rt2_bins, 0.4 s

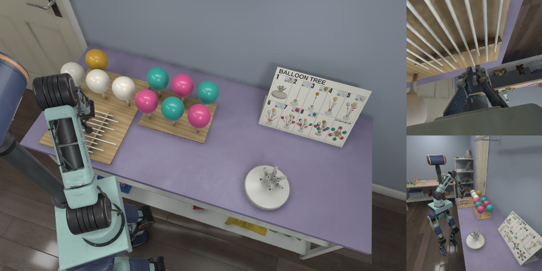R -105 536 80, -55 39 -74, -57 -82 -1, 10. Base. Camera 244 -297 1225, 19 45 -87, 95 -31 5

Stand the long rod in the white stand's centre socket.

0 129 128 103 128 128 128 236 128 128 128
